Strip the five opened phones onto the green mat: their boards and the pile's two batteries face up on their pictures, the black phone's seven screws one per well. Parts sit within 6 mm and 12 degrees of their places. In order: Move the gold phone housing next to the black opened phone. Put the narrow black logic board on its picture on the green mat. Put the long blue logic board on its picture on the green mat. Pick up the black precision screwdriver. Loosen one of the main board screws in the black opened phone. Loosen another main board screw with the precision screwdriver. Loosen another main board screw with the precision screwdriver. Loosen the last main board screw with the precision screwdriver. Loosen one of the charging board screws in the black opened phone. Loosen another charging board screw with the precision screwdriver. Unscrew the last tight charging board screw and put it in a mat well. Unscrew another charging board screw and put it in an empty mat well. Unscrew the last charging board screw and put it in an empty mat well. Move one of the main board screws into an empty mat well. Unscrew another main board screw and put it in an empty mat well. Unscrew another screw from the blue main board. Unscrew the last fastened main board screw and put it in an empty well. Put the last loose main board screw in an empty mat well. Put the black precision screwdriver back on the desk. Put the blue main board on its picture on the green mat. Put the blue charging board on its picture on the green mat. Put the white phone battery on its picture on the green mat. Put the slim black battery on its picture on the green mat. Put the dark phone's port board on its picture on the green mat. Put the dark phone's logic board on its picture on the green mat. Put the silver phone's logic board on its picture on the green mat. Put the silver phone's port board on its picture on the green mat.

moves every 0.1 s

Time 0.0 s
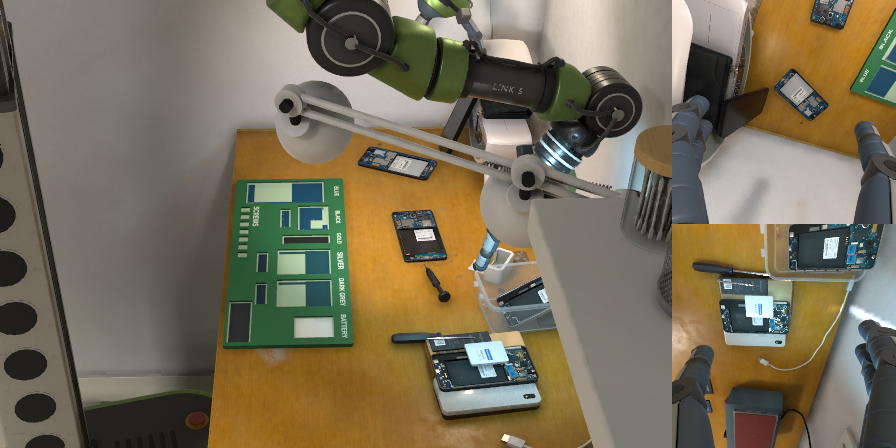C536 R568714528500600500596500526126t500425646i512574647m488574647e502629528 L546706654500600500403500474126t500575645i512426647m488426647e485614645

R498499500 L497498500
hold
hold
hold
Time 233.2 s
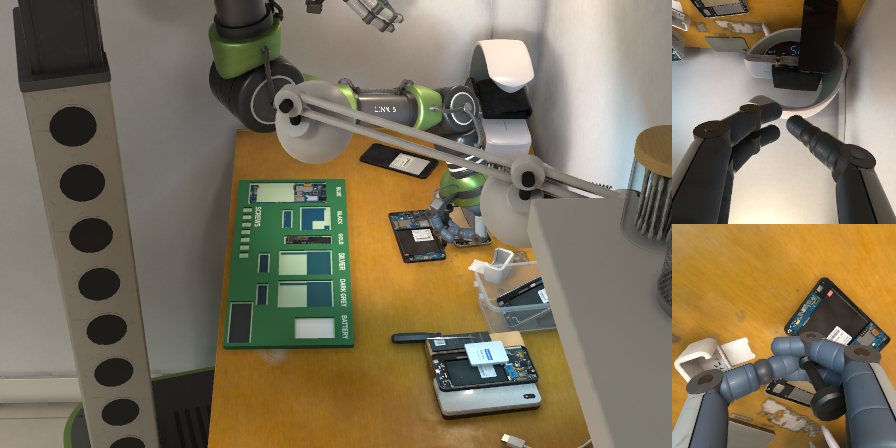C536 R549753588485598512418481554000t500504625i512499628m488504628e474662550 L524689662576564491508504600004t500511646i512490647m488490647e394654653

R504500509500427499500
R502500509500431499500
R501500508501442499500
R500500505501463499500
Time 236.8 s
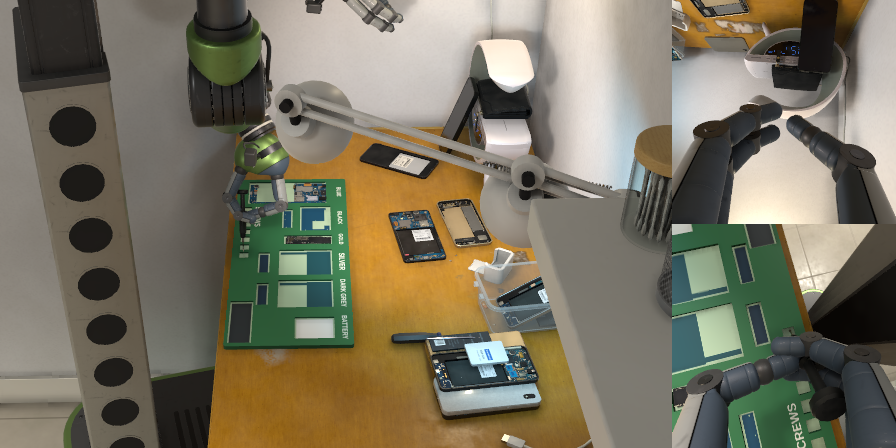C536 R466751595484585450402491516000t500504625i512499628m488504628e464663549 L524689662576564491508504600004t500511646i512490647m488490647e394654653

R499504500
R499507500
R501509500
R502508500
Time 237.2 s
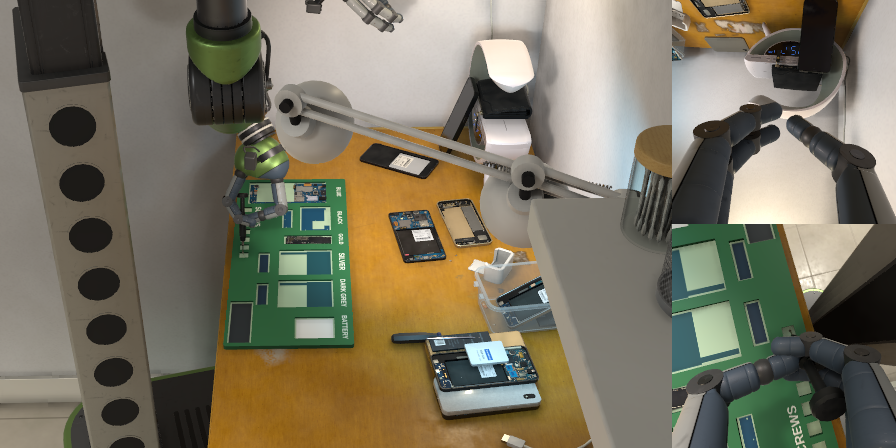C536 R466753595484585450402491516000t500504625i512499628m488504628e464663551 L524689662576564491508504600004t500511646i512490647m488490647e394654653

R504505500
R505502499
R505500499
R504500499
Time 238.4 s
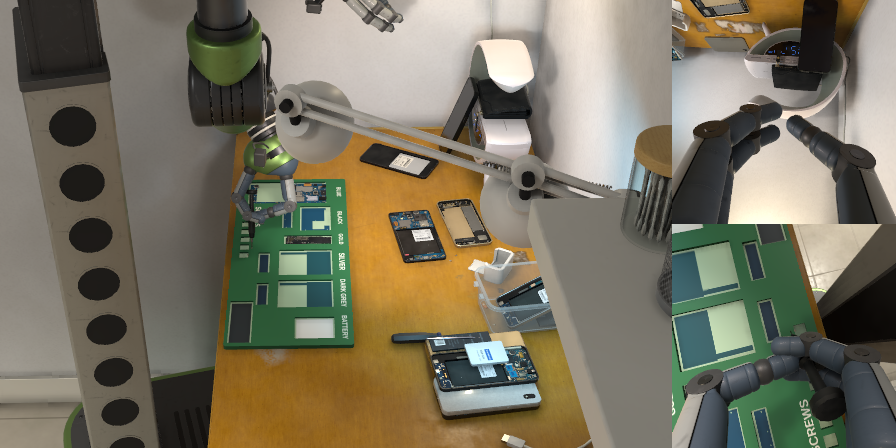C536 R469751595484585450402491516000t500504625i512499628m488504628e465663549 L524689662576564491508504600004t500511646i512490647m488490647e394654653

hold
hold
R509496500502512499500
R519493499505526498500
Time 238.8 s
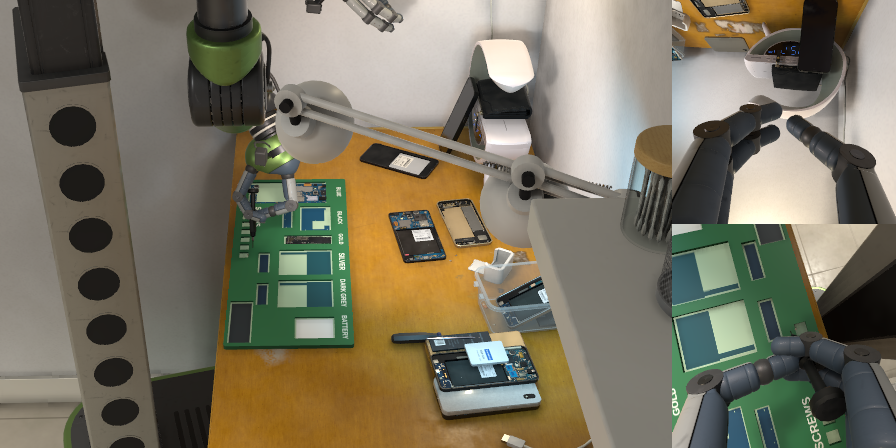C536 R471751596481586452403491522000t500504625i512499628m488504628e465663549 L524689662577564491508504600004t500511646i512490647m488490647e394654653

R532489498508542496500
R540487497509552494500
R544486497509559491500
R545486497509561489500
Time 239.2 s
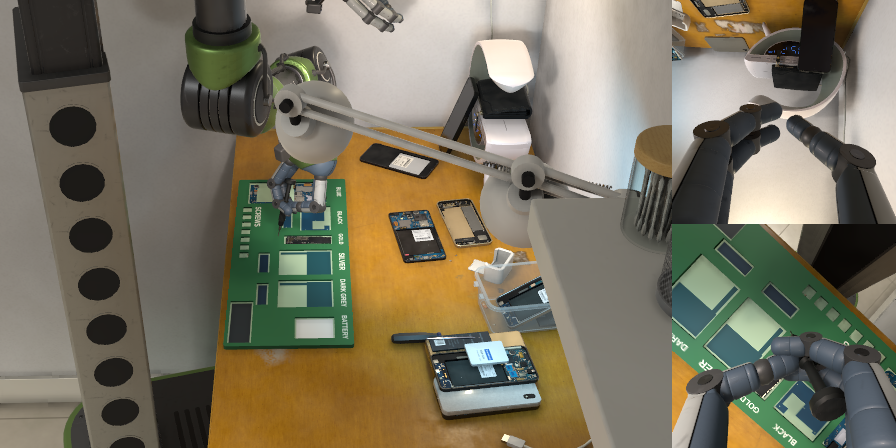C536 R484747596466591479432492573000t500504625i512499628m488504628e465663545 L524689662576564491508504600004t500511646i512490647m488490647e394654653

R544488496509561487500
R543490496510560486500
R540492496508560486500
R537495497507561488500
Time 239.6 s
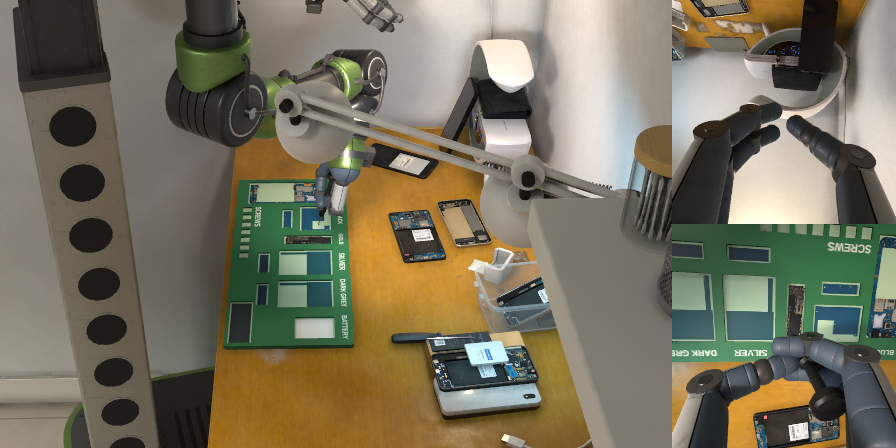C536 R498743595477597511495488599000t500504625i512499628m488504628e462663540 L524689662576564491508504600004t500511646i512490647m488490647e394654653

R533497497504562491500
R530499497502563495500
R528500498499563498500
R527502498497563501500
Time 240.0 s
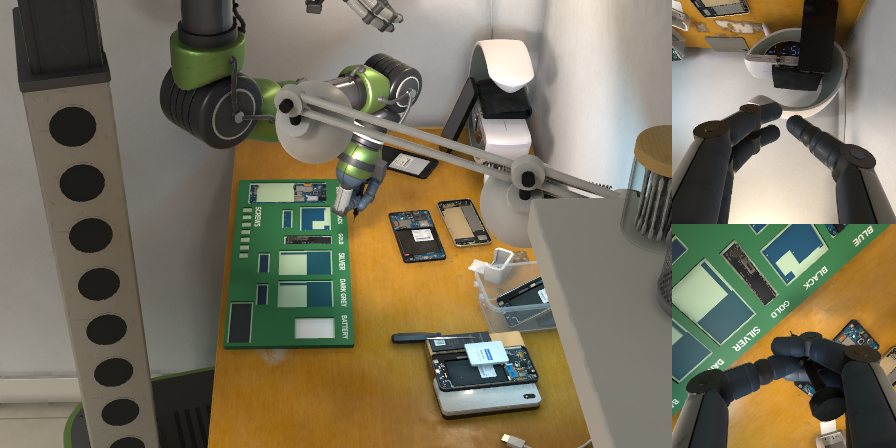C536 R509743595496597523562484576000t500504625i512499628m488504628e460663540 L524689662576564491508504600004t500511646i512490647m488490647e394654653

R527503498495562503500
R528504498494562504500
R528505498494563503500
R529505498495563501500
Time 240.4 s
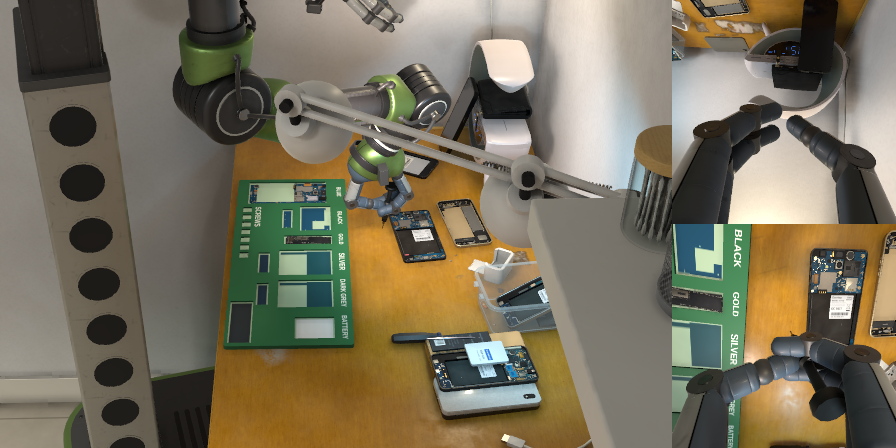C536 R519745595507599515598491515000t500504625i512499628m488504628e463663544 L524689662576564491508504600004t500511646i512490647m488490647e394654653

R528505497495563500500
R527505497496563500500
R526505498496564500500
R524504498496564501500
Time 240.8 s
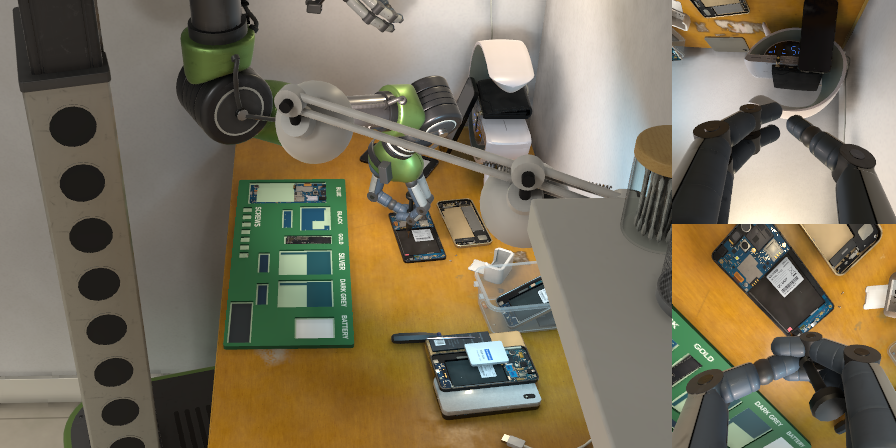C536 R529747594513599502583490445000t500504625i512499628m488504628e464663544 L524689662576564491508504600004t500511646i512490647m488490647e394654653

R522503499496563501500
R521502498497563502500
R518501498497563502500
R516500497497563502500
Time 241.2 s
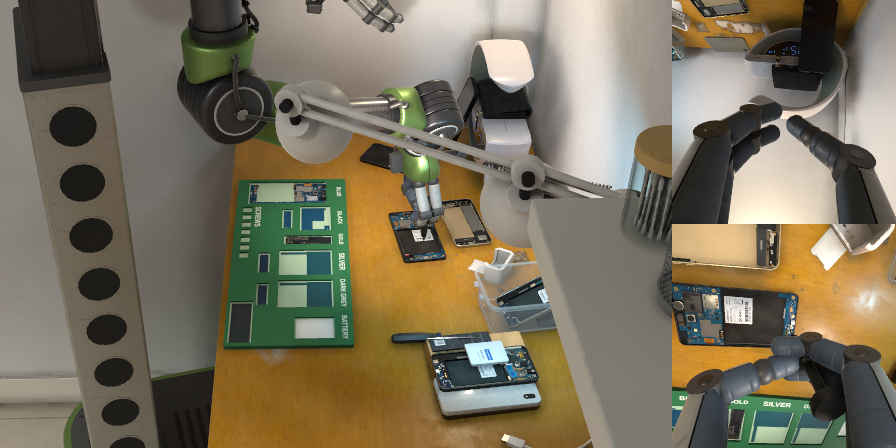C536 R536748593507599489524488404000t500504625i512499628m488504628e464663544 L524689662576564491508504600004t500511646i512490647m488490647e394654653

R514499498497563502500
R514499497498563503500
R512499498499564503500
R510501498500560503500
